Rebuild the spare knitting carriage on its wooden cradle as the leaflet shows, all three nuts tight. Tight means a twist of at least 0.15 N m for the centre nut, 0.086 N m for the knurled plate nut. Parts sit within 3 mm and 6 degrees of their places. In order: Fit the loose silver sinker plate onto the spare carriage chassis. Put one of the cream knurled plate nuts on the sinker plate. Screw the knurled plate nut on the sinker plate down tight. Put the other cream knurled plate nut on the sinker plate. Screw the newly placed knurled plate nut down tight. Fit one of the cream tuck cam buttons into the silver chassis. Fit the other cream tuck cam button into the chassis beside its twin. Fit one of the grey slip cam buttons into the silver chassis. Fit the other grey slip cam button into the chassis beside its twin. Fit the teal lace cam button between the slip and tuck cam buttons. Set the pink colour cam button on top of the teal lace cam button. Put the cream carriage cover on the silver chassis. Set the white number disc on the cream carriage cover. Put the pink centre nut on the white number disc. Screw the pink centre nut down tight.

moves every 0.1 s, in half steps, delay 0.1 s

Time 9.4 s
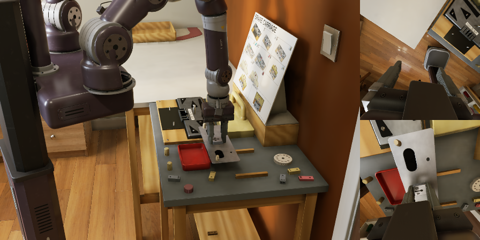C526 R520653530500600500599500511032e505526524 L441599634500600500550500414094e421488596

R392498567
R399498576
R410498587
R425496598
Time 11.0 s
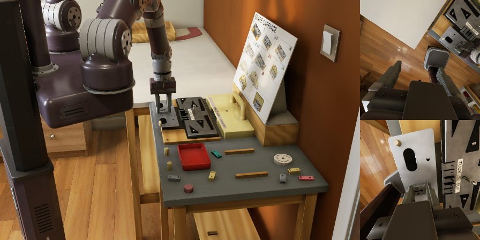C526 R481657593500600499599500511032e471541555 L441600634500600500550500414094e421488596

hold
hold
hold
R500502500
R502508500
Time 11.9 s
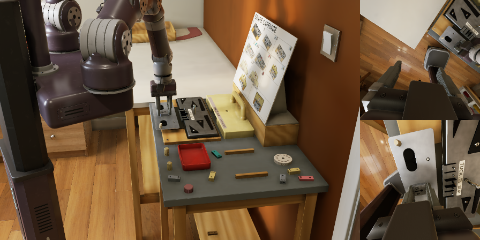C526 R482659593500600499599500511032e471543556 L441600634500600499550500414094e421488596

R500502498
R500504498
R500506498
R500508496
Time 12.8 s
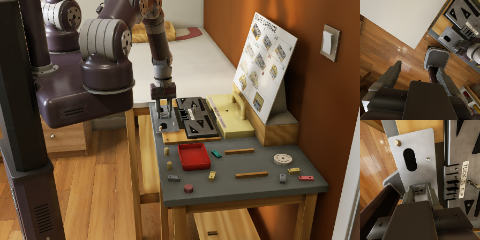C526 R482662593500600500599500511032e471546556 L441600634500600500550500414094e421488596

hold
hold
hold
R498486496
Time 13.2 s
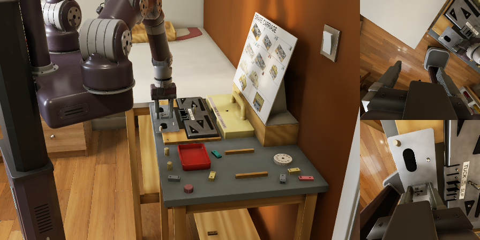C526 R482663593500600499599500511042e471546556 L441600634500600499550500414094e421488596

R498468496
R499452490
R500442478
R502446462500498500500
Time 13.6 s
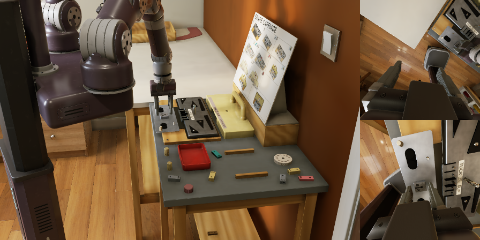C526 R481657593500600500599500511042e471541555 L441600634500600499550500414094e421488596

R503460445500496500500
R505476421500494500500
R506488399500492500500
R507498383498490500500
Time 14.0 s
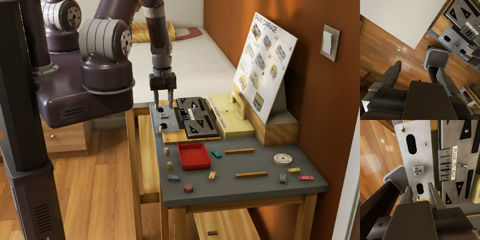C526 R482649582500600500599500514042e472529550 L441600634500600499550500414094e421488596

R506500375498490500500
R506500373498490500500
R506500375498490500500e528484455 Le500498500
R505502383498490500500e533492463 Le500500500
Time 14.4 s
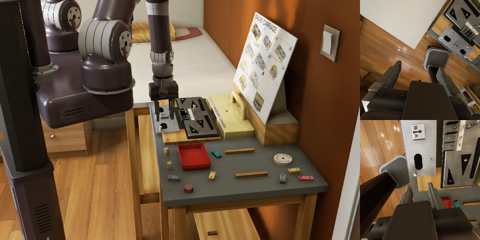C526 R483648557500600500598500521042e476522543 L441600634500600499550500414094e421488596

R504506397500492500500e533500471
R504514419500494500500e534512481
R504524441498496500500
R503530464
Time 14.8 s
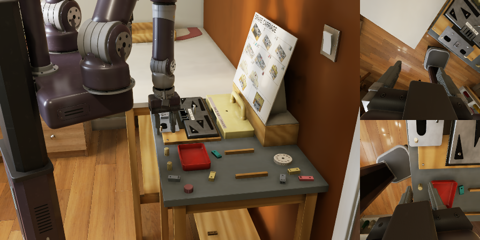C526 R484650536500600501596500527042e483522536 L441599634500600499550500414094e421488596

R500530482
R499520494500500498500
R498508498
R498502498
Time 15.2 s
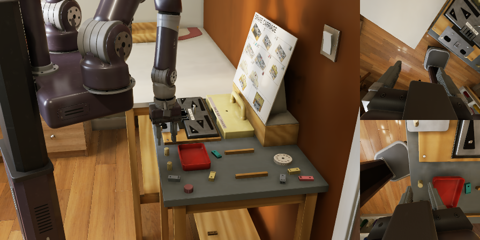C526 R484655532500600500596500528042e487528537 L441600634500600499550500414094e421488596

hold
hold
hold
R502510496500498500488
R503524494
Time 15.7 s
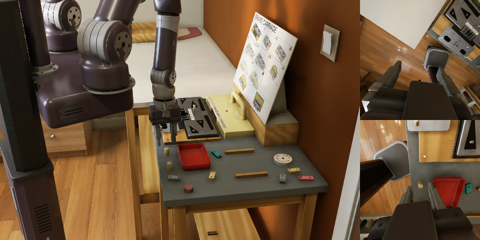C526 R484656532500600500596500528042e486528537 L441600634500600500550500414094e421488596

R503528494
R500526496
R500522498
R500518498
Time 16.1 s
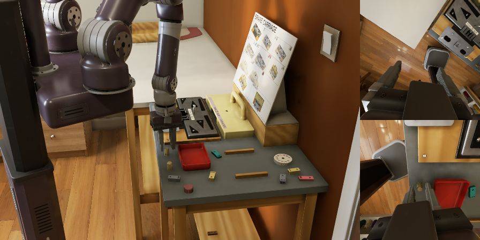C526 R484661531500600499596500529030e488534538 L441600634500600500550500414094e421488596

hold
hold
hold
hold
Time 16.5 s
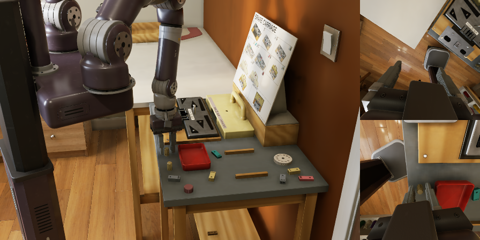C526 R484664531500600499596500529030e489537539 L441600634500600500550500414094e421488596

R500500498502500500481
hold
hold
hold
R498488500
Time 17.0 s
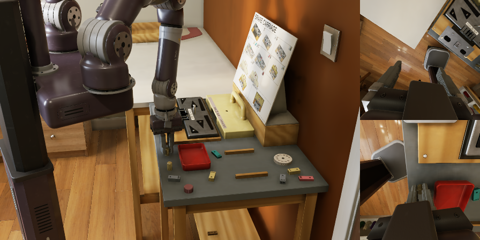C526 R484664531500600500596500529015e489537538 L441600634500600500550500414094e421488596

R498470500500498500494
R499458508500492500500
R500454522500480500500
R500460544498462500500
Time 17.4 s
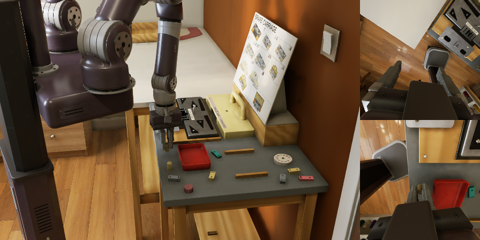C526 R484658533500600500595500533015e486529538 L441600634500600500550500414094e421488596

R501472568498442500500
R501480592500422500500
R500486608500408500500
R501488616500402500500
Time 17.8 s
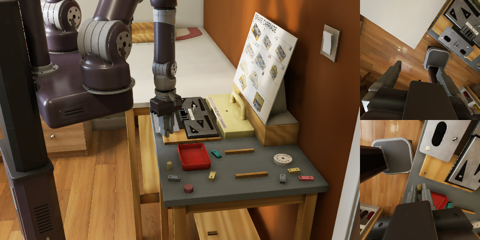C526 R485653546500600499576500565015e481525541 L441600634500600500550500414094e421488596

R499488619502400500500
R499488621502398502500
R501488620502398500500
R501488618502400500500
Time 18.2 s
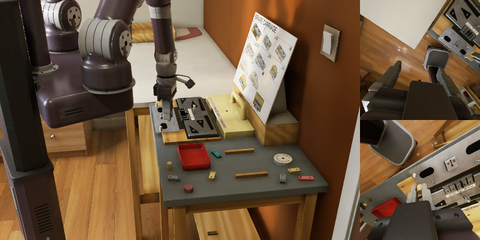C526 R486651571500600499513501599015e476528548 L441600634500600500550500414094e421488596

R501488616502402500500
R501488610502408500500
R501490596502418500500
R502498580504432502500
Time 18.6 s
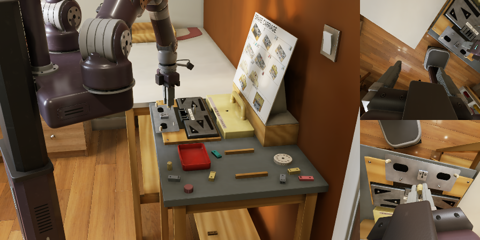C526 R487648596500600498445501583015e473537554 L441600634500600500550500414094e421488596

R502506560502446502500
R502512540502464500500
R500518520502482500500
R501516506502494500500
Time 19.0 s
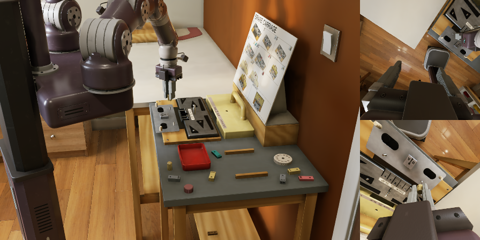C526 R487650611500600499415500553015e472550558 L441600634500600500550500414094e421488596

R500508498502498500500
hold
hold
hold
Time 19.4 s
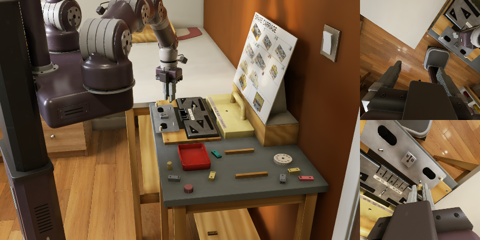C526 R487652611500600500414500552015e472551558 L441600634500600500550500414094e421488596

hold
R500508498
R500518498
R500524498
R500520498
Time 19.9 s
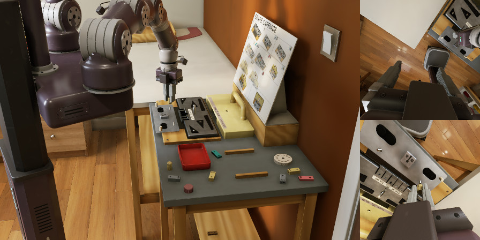C526 R487654611500600499415500552015e472553558 L441600634500600500550500414094e421488596

R500516498
R500510498
R500510498
R500514496500502500500
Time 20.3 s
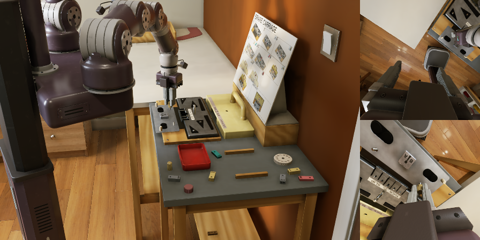C526 R487657611500600500415500552015e472557558 L441599634500600500550500414094e421488596

R500514496500514500500
R497512494500532500500
R497510492500566500504
R497510490498596502500
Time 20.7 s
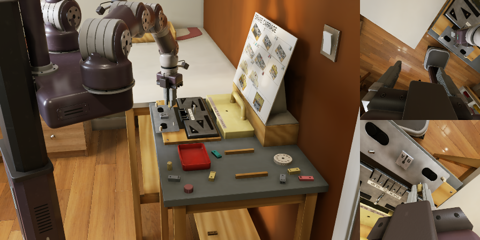C526 R488658612500600501421500561016e472558558 L441600634500600500550500414094e421488596

R499502494500612502500
R499498494500614500500
R497496494500614500500
R497496494500614500500
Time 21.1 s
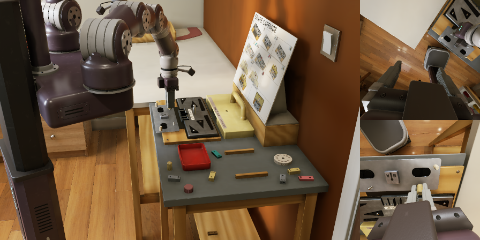C526 R487659611500600500484500599015e472558558 L441600634500600499550500414094e421488596

R498498496500614502500
R498498496500614502500
R498498496500614502500
R498498496500614502500
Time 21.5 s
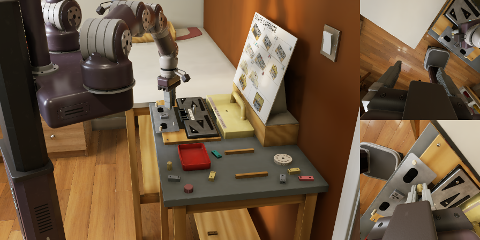C526 R487659611500600500562500579015e472558558 L441600634500600499550500414094e421488596

R498498496500614502500e500498504
R498498498500614502500
R498498498500614502500
R498498498500614500500
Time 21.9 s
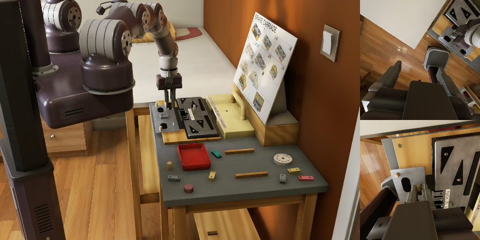C526 R487659611500600500600500508015e472558559 L441600634500600499550500414094e420488595

R498498498500614500500
R498498498500616500500
R498498498500614502500
R498498498502614500500
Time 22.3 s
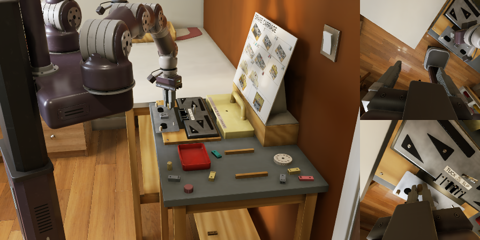C526 R487659611500600499573500432015e472558559 L441600634500600499550500414094e420488595

R500498498502614500500
R500498498500614500500
R500498500500616502500
R500498500500616500500
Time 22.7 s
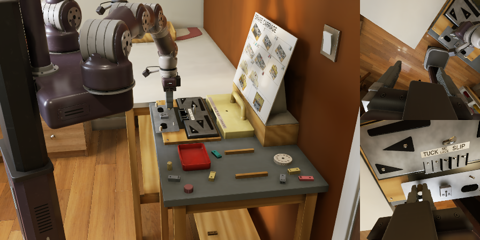C526 R487659611500600500500500400015e472558559 L441600634500600499550500414094e420488595

R502498498502614500500
R500498498502614500500
R500496498500614500500
R500498498500610500500
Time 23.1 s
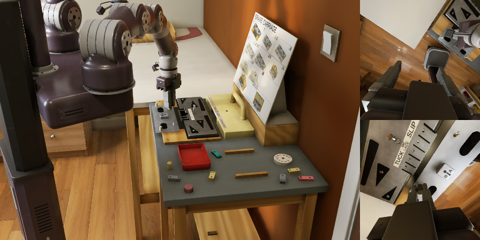C526 R487659611500600500426500433015e472558558 L441600634500600499550500414094e420488595

R502498498500590500500
R502498496500566500500
R500498496500536500500
R500498496500514500500
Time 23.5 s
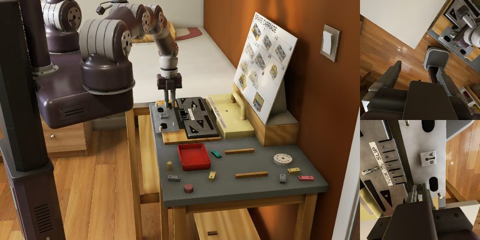C526 R487659611500600500400500493015e472559558 L441600634500600499550500414094e420488595

hold
hold
hold
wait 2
R499496494
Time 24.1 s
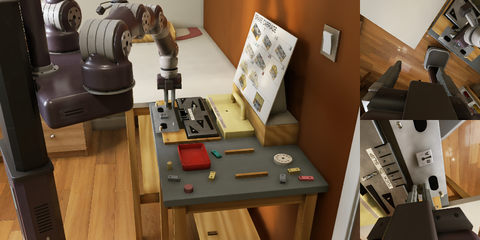C526 R487659611500600500400500499015e472559558 L441600634500600499550500414094e420488595

hold
R500498496
hold
hold
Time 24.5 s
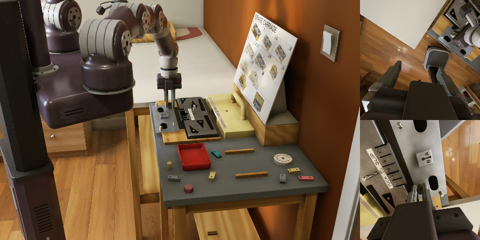C526 R487659611500600500400500499015e472558558 L441600634500600499550500414094e420488595

R500498496500500500510
R500498496500500500507
hold
hold
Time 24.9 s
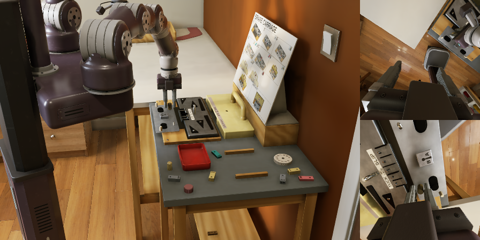C526 R487659611500600500400500499022e472559558 L441600634500600500550500414094e420488595

R500498498500494500500
R500498496500480500500
R498498496500452500500
R498498498500418500500
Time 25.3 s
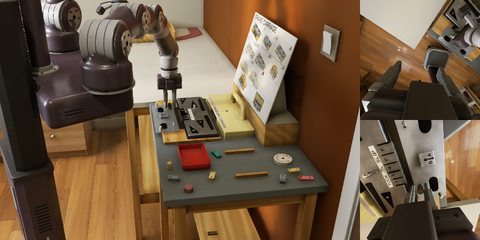C526 R487659611500600500401500488022e472559558 L441600634500600499550500414094e420488595

R498498498502394500500
R498498496502386500500
R500498496500386498500
R500498496500386498500
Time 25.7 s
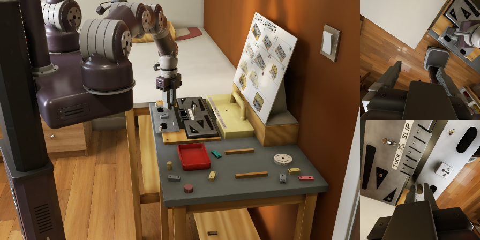C526 R487659611500600500435500424022e472558558 L441600634500600499550500414094e420488595

R500498496500386500500
R500498496500386500500
R500496498500386500500
R500496498500386500500
